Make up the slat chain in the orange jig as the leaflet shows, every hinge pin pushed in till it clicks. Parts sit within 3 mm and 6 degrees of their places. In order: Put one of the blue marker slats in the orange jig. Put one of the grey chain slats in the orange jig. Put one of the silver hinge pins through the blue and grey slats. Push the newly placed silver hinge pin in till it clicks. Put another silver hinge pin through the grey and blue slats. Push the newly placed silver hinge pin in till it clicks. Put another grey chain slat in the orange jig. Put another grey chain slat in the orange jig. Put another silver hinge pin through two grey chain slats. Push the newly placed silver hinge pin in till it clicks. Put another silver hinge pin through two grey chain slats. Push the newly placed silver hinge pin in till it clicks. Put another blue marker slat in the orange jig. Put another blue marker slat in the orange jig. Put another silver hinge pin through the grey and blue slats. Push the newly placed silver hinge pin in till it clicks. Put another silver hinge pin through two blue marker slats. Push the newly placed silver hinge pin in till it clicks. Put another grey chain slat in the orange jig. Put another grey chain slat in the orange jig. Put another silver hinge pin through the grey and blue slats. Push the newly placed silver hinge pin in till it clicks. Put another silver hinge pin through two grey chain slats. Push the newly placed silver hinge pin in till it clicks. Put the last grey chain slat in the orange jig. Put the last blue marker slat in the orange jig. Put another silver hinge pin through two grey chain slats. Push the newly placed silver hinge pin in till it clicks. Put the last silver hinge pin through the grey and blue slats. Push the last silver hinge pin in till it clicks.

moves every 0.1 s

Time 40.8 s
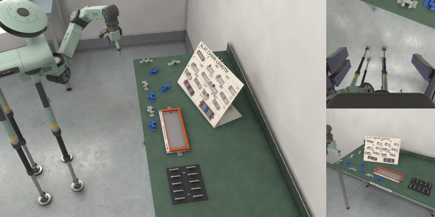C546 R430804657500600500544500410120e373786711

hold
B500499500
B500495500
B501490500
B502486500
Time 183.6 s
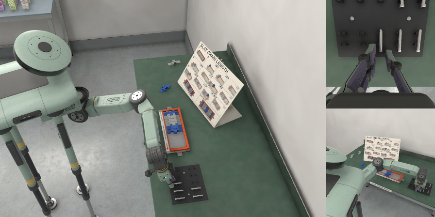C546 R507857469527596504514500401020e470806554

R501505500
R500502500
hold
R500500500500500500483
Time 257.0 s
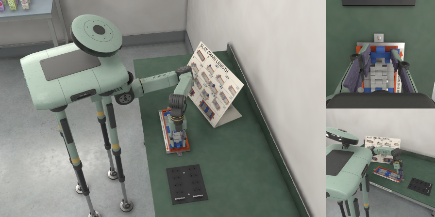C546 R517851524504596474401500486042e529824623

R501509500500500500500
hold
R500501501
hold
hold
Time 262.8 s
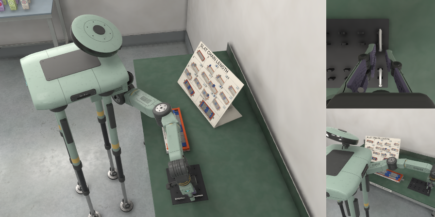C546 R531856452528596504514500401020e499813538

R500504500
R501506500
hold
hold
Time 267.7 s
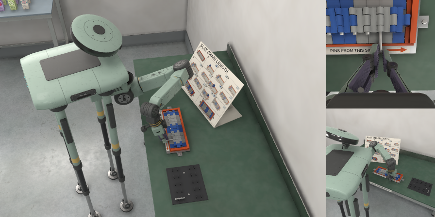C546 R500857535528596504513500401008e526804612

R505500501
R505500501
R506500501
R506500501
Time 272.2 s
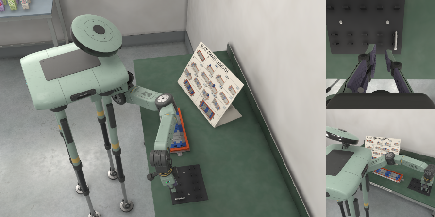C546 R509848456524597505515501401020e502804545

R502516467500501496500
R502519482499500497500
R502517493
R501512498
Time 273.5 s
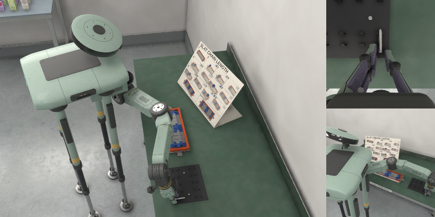C546 R510858449527596504514500401017e496810536

hold
hold
hold
hold
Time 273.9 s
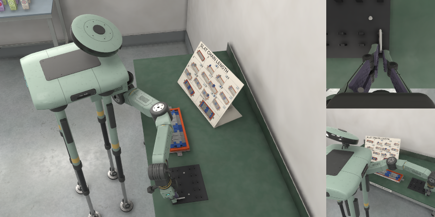C546 R510858449527596504514500401008e496810536

hold
hold
hold
R499486500
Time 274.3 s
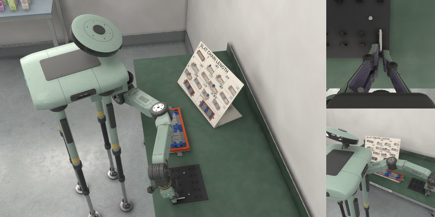C546 R510858449527596504514500401008e496810536

R499474501
R498478507
R498492516
R497500530
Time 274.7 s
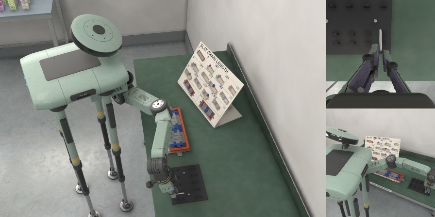C546 R509850452528596504514500401008e497806539

R494500543
R491499552
R490500557501500501500
R490500560
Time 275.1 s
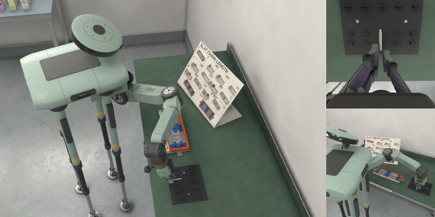C546 R506850473528596503514499401008e511800559

R491500560501500501500
R491500560
R490500561
R490500560e512497549
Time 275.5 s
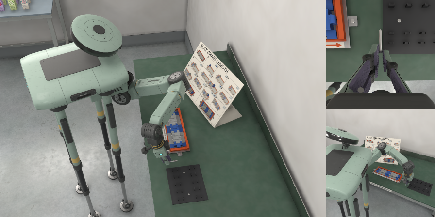C546 R502850499528596502513499401008e519796581

R490500560
R491501556
R492502549
R494504535
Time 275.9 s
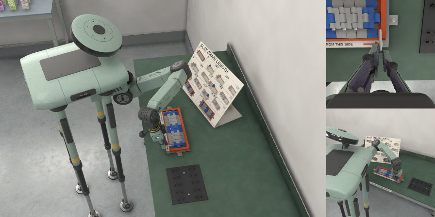C546 R498850523528596503513499401008e522795601

R497506522
R499510510501501500500
R499514503
R500513500
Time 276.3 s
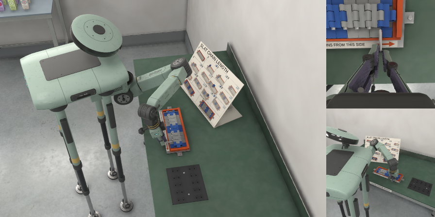C546 R497855528528596503512500401008e523797606

R500509500
hold
R500501500
hold
hold
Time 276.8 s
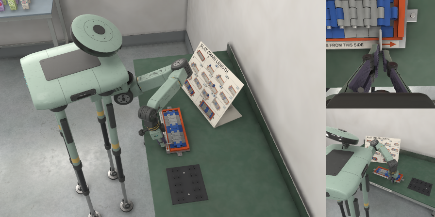C546 R497857529528596503512500401008e523798606

R501500500
R503500500
R504500500
R505500500
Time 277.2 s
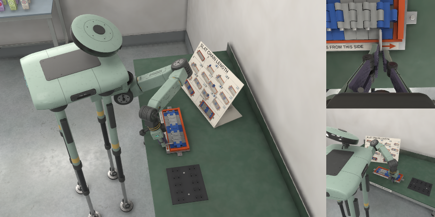C546 R498857529528596503512500401008e524798606

R506500500
R506500500
R505500501
R505500501
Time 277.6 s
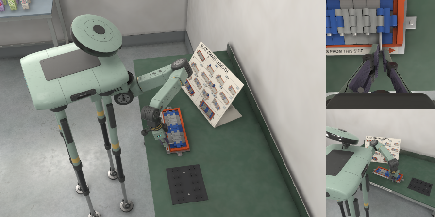C546 R501857529528596503512500401008e524799607

R505500501
R505500501
R505500501
R506500501
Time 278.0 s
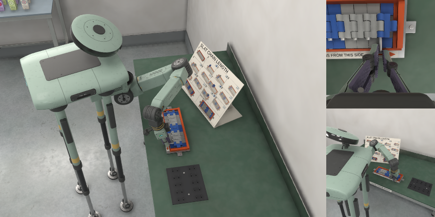C546 R503857529528596503512500401008e524799609

hold
R503500500
hold
R501500500
hold
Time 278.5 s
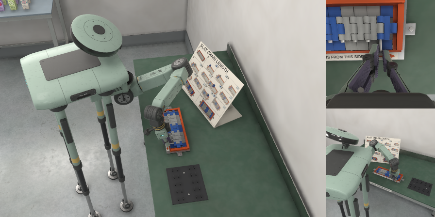C546 R504857529527596503512500401008e524800609

R500500500500500500510
R500500500500500500506
hold
R500500500
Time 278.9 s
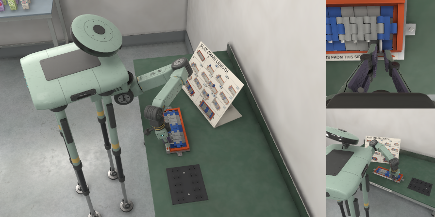C546 R504857529527596503513500401014e524800609

R495500499500499504500
R485500498499499512500
R484499495497499517500
R495498490497499518500
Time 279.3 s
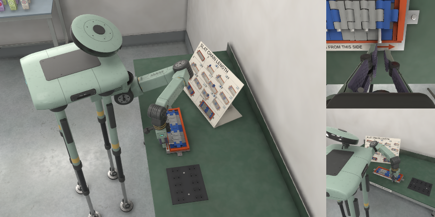C546 R499857528510599501514500401014e526804610

R505499490498499514500
R510500495499500508500
R511500501
R514500503
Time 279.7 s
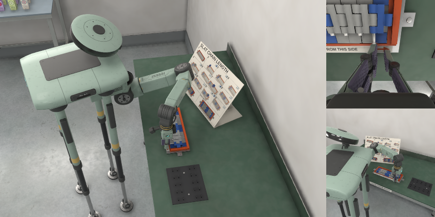C546 R502856526499600500514500401014e528809611

R516500503
R516501503
R512501503
R508501502
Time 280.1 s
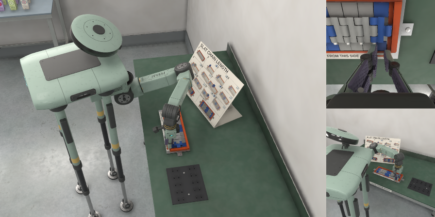C546 R506856526498600500514500401014e528810613

R505500501
hold
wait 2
R500498500
R496495499
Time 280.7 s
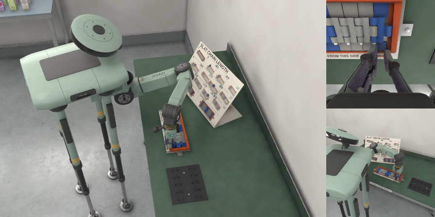C546 R506856526498600500514500401014e528810613

R495487499
R497479500
R497480505
R495484511500500500540
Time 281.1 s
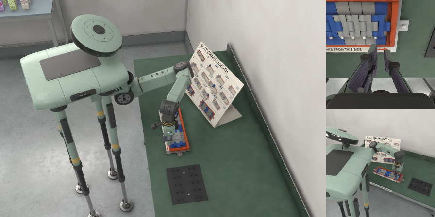C546 R505849527500600500514500401014e527806613

R490479519500500500540
R485470528500500500540
R482463535501500500540
R481461537501500500540
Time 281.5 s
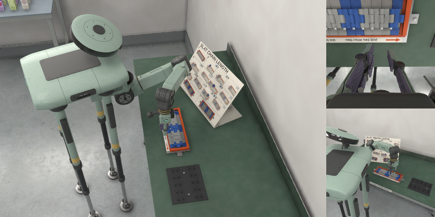C546 R499837538500600500514500401033e523802621

R481461536501500500540
R483465532500500500540
R488476523501500501540
R493485515501500501540
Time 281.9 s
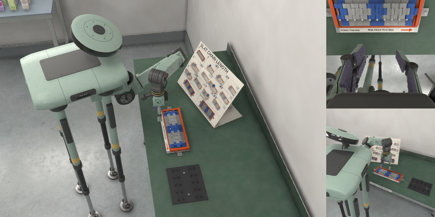C546 R493823550501600499514499401064e518797630

R497493506501500501540
R499498502501500500540
R500500500501500500534
hold
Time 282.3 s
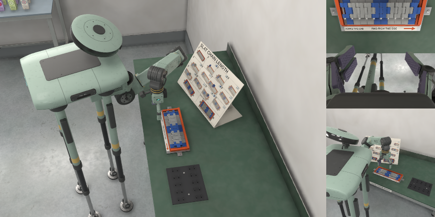C546 R491821553500600500514500401104e518796631

hold
hold
hold
hold
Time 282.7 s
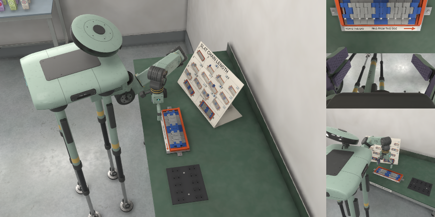C546 R491821553500600500514500401120e518796631

hold
hold
hold
hold
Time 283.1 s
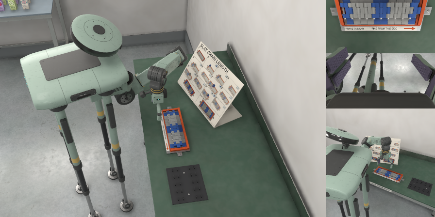C546 R491821553500600500514500401120e518796631

hold
hold
hold
hold
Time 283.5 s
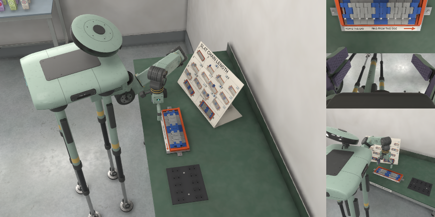C546 R491821553500600500514500401120e518796631

done
